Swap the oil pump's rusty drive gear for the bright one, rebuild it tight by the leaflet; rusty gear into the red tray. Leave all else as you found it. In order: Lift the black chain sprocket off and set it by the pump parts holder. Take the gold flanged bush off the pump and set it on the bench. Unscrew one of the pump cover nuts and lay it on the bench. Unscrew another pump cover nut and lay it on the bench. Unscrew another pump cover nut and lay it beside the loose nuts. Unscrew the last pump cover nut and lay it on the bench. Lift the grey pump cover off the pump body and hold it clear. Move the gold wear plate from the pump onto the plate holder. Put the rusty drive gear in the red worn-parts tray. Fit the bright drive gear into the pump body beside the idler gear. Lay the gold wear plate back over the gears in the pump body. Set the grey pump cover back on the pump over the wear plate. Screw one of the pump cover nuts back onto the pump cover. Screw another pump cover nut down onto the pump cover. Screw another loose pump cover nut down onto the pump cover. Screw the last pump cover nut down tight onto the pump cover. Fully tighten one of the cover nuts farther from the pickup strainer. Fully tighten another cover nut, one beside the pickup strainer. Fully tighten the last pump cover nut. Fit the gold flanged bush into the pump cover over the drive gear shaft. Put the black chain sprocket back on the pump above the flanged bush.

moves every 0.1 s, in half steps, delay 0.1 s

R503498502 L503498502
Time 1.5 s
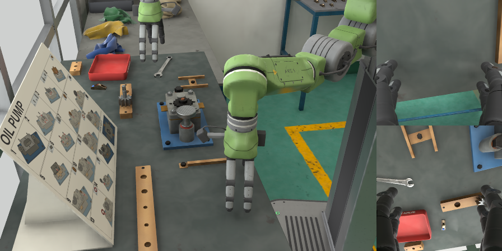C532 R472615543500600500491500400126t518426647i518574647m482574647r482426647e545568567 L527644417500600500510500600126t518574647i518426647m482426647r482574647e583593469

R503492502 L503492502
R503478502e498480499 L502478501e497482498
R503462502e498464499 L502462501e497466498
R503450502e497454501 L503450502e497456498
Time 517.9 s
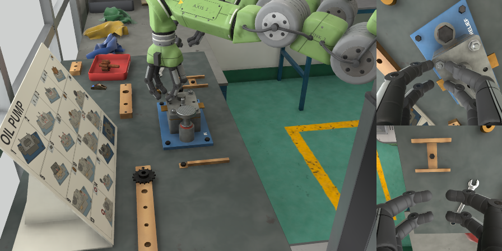C532 R497623569500600500401500487018t518483631i518517630m482517630r482483630e564584537 L485630495500600500591500458016t518516647i518484647m482484647r482515647e552566456

Lt500495500i500505500r500494500e493522503
Lt500500499i500506500m500505500r500494500e493522503
Li500501500m500505500r500494500e493522503
Lt500501499m500505500r500494499e493522503
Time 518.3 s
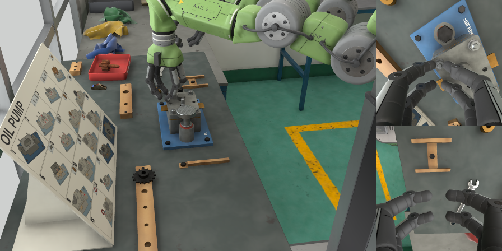C532 R497623569500600500401500487018t518483631i518517630m482517630r482483630e564583537 L485630495500600500591500458010t518513647i518487647m482489647r482510647e552566456

Lm500505500r500495500
Lt500495499i500509497m500507497r500492497
Lt500484493i500524488m500522487r500478487
Lt500475487i500537477m500534476r500466475e493522503
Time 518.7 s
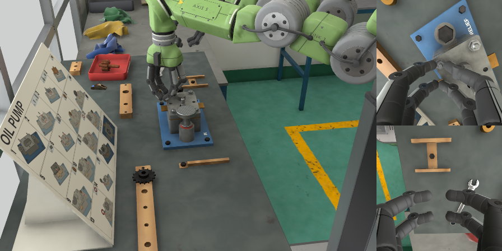C532 R497623569500600500401500487018t518483631i518517630m482517630r482483630e564583537 L485630495500600500591500458009t518514646i518489647m482493647r482505647e552566456

Lt500473485i500539473m500536473r500463472e493522503
Lt500482489i500531478m500533476r500466475e493524503
Lt500481489i500532478m500534476r500466475
Lt500480488i500533477m500535475r500465474
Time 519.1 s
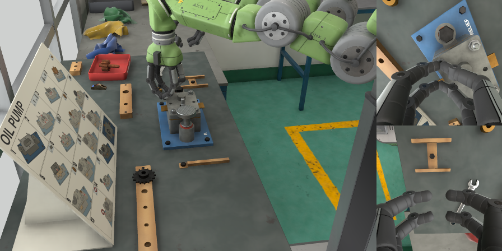C532 R497623569500600500401500487018t518483631i518517630m482517630r482483630e564584537 L484629496499600500591501458000t518508644i518494645m482495645r482504646e552566456

hold
hold
L501504498498526499500
L497504501498550499500
L496504502500560500500
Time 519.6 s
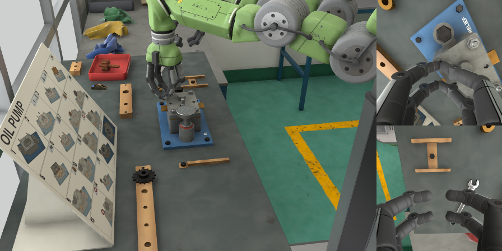C532 R497623569500600500401500487018t518483631i518517630m482517630r482483630e564584537 L484629496500600500585500448000t518508644i518494645m482495645r482504646e551566456

L498504503500560500500
L498504503500560500500
L498504503497562501500
L499504504497562501500
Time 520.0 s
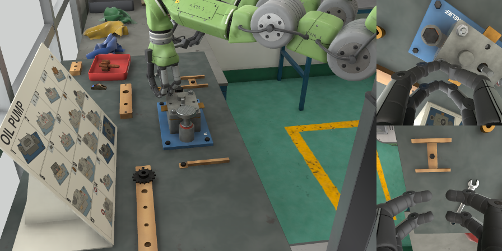C532 R497623569500600500401500487018t518483631i518517630m482517630r482483630e564584537 L483629497500600501555500417000t518508644i518494645m482495645r482504646e550567457

L499504504500562500500
L499504504500562500500
L499504504499560502500
L502504504499560502500
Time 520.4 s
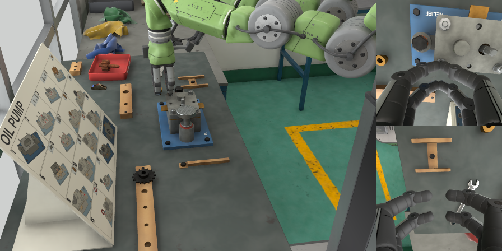C532 R497623569500600500401500487018t518483631i518517630m482517630r482483630e564584537 L482629499500600500514500401000t519508644i518494645m482495645r482504646e548568459

L502504504500562500500
L502504504500562500500
L504504505499562502500
L505504503499562502500
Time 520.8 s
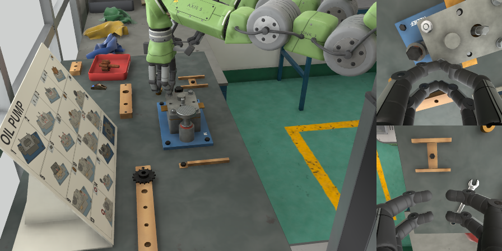C532 R497623569500600500401500487018t518483631i518517630m482517630r482483630e564584537 L483629501500600500465500406000t519508644i518494645m482495645r482504646e548570460

L505506503500562500500
L507506504500562500500i500535475
L508506503499558502500i500535475m500534475
L506504499499538502500t499485492i500526483m500525484r500474483
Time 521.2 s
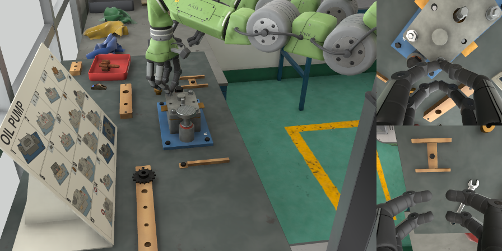C532 R497623569500600500401500487018t518483631i518517630m482517630r482483630e564584537 L483629503500600500429500429000t520508644i518493646m482495645r482504646e548572461

L503500495t499497499i500508495m500506496r500495495
L503498492t499507502i500493500m500491501r500510500
L502494494t499509503i500491501m500490501r500512501
L503488495t499510504i500490502r500510502
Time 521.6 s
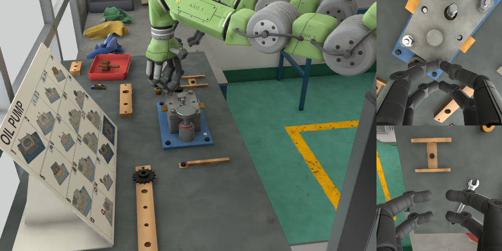C532 R497623569500600500401500487018t518483631i518517630m482517630r482483630e564584537 L483629503500600500425500434008t519513645i518489645m482489645r482510645e549572461

L504480498t500504501i500494501
L506482499i500498500
L503486499t500499499i500501500
Li500501500
